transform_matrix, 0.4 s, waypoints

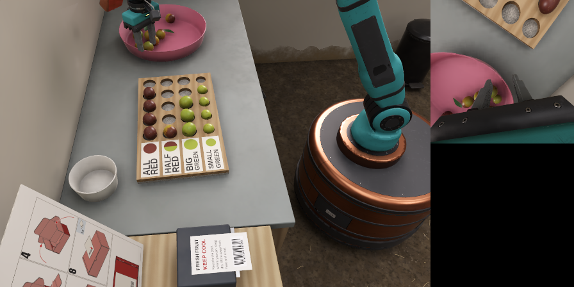R 917 -53 84, 0 1 -100, 62 78 1, 43. Camera 703 901 721, -1 -64 -77, -100 1 0
matrix: -0.782 0.623 0.000 0.917 0.623 0.782 0.009 -0.053 0.006 0.007 -1.000 0.084; gripper: 0.043

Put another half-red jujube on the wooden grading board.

matrix: -0.898 0.441 -0.003 0.935 0.441 0.898 0.005 -0.198 0.005 0.003 -1.000 0.072
